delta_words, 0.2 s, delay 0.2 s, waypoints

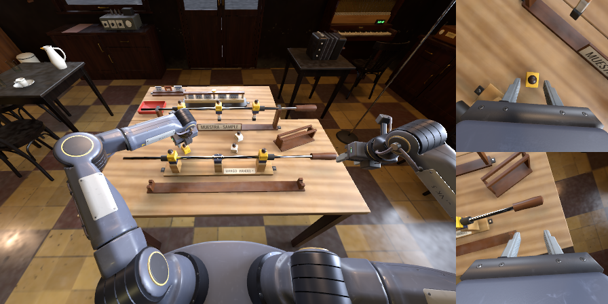R 419 458 345, 7 91 42, 99 0 -17, 49. L -219 598 562, -25 91 34, 80 0 60, 48. Base. Head 0 50. Camera 674, 0 77 64, 100 0 0

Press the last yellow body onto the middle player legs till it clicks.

R away 1 tipaway 0 L left 4 down 38 away 7 tipaway 0 close 3 B500500500
